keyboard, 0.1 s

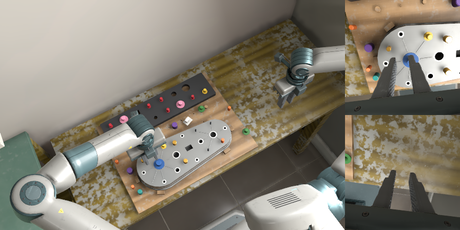R 333 1178 626, 0 100 0, 88 0 48, 28. L -168 1188 419, 0 100 0, 88 0 48, 26. Base. Camera 1292, -7 89 44, 100 8 0

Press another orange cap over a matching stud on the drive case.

L> a24 f2 w3
